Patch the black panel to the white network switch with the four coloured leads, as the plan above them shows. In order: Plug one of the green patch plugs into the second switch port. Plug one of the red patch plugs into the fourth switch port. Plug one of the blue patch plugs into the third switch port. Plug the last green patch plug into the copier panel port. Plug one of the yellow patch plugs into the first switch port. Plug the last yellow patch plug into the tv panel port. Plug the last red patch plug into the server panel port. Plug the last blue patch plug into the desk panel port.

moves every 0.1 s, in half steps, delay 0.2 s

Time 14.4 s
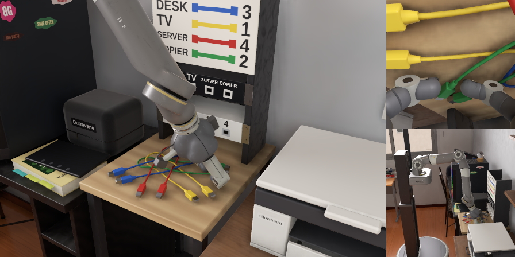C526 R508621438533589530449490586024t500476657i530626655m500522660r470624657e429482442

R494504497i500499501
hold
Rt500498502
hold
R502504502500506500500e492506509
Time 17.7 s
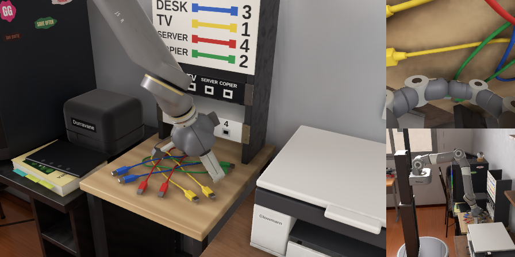C526 R509619440537590523464491593000t500486656i530615664m500505657r470608669e426480444

R446454507500462500500t500507496i500493504m500490495r500497502
R469478505502478500500t500508496i500495503m500489494r500497502
Rt500509496i500495503m500488494r500497502
Rt500509495i500495503m500488493r500496502
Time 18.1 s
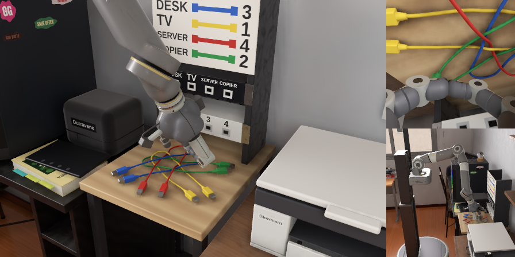C526 R500610440532590530445492583000t500487657i530606670m500505657r470604671e422471445

Rt500508495i500497502m500489493r500498501
R507504495t500501497i500506497m500498497r500507496
R517512493500502500500t500492500i500515491m500512501r500518488
R526518488500504502500t500486501i500516489m500519502r500519487
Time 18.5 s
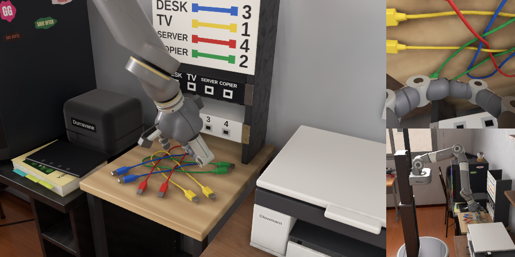C526 R500610440531590530445491583000t500487657i530602673m500505658r470601673e422471444

R527520486500504502500i500515488m500517503r500516488
R522516490500504500500t500493501i500510492
R515512492m500503501
R507506497
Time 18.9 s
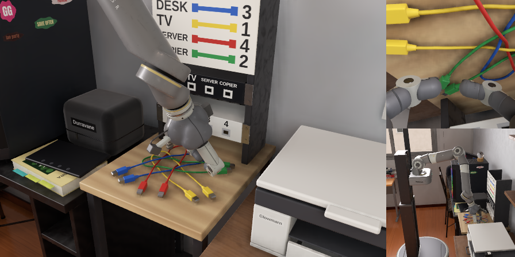C526 R505614438531590529447491584023t500476657i530621660m500522660r470623659e426474442

hold
Rm500499500
Rt500501500
R504502503
R512510510500500498500
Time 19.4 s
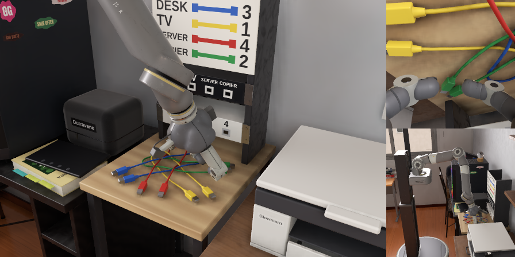C526 R507615437532590529448491585026t500474658i530625657m500523660r470625657e427476442

R519518517
R523524522498500498500
R523524522
R516518515500500498500
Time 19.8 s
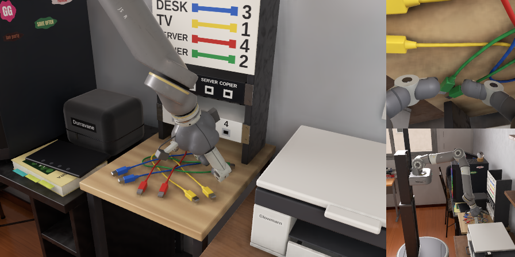C526 R510618440532590529448492585025t500475658i530625657m500523660r470625657e428479442

R511510506
hold
R502502502
hold
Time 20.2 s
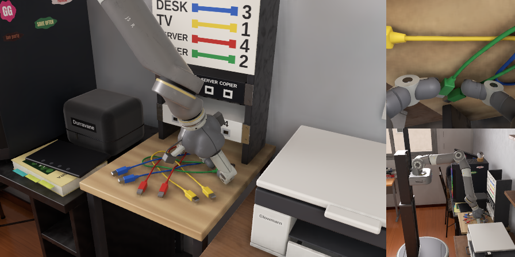C526 R513621442533590529447492585024t500476657i530625657m500523660r470625657e429484442

Rt500503501m500495500
hold
Rt500503501m500495500
Rt500503501m500495500
Rt500503501m500495500
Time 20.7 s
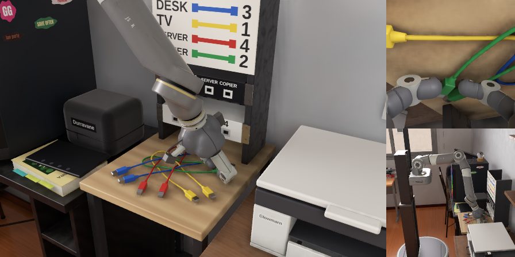C526 R513621442534590529447493585018t500478657i530625657m500519660r470625657e429484442

Rt500503500m500495500
Rt500502498i500499501m500495497r500499501
Rt500507496i500494505m500487493r500494505
Rt500511494i500493506m500481489r500493506
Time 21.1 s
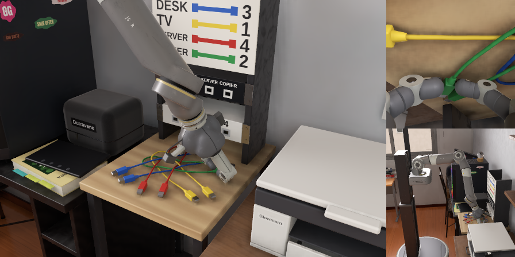C526 R513621442534590529447493585012t500480658i530625657m500515661r470625657e429484442

Rt500512494i500492506r500492506
Ri500492506r500492506
Ri500492506m500483490r500492506
Rt500512494i500492506m500482490r500492505
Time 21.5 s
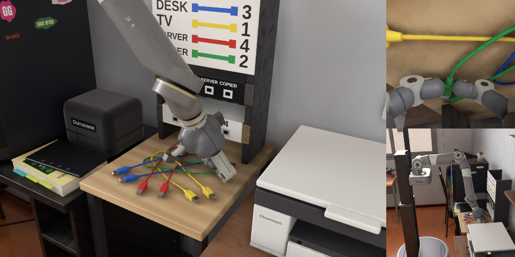C526 R513621443533590529447492585009t500480658i530620661m500512659r470616664e429484442

Rr500492505
Rt500513494i500492506r500492505
R500500498t500513493m500481489r500492505
R495494495r500492504
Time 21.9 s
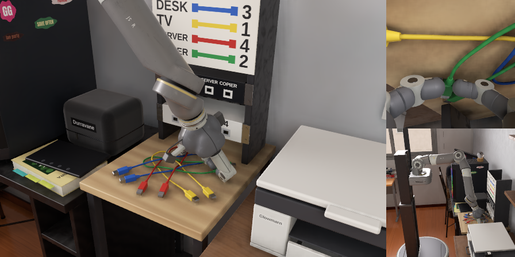C526 R513621443533590530447491585008t500481658i530618663m500512660r470607670e429483441

R487484492498498498500i500492506r500495502
R471466489498492498500i500492505r500497501
R453450490496482497500i500492505m500481489r500496501e471450513
R430438494496470499500t500512494i500492505m500482490e460442518
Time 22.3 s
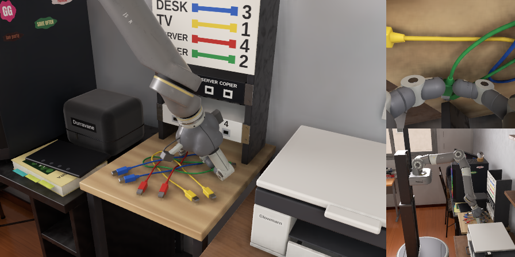C526 R511618442533590530446492584008t500481658i530611668m500513660r470598675e429481442

R416436506496458499500t500513493i500492505m500481489r500498501
R414440528496446497500i500493504
R425452548496444497500i500496502
R452474565496454497500
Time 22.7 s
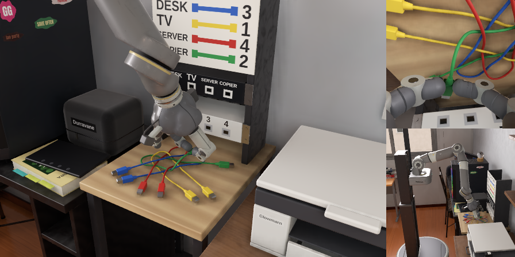C526 R495605442526590535426495567008t500481658i530601674m500513660r470594676e421469445

R482494570496466499500
R506510560498482500500i500499500
R515514543500494500500t500512493i500498500
R514512527t500509495i500497501m500486492r500499500e503522509
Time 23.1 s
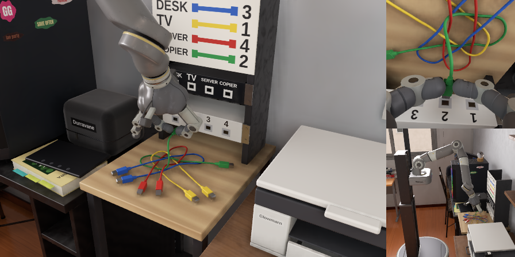C526 R487600456516590539409499541008t500482658i530598675m500513660r470594676e413463448

R509508516t500506497i500496501m500490495
Ri500498501
R502500502r500501500
hold
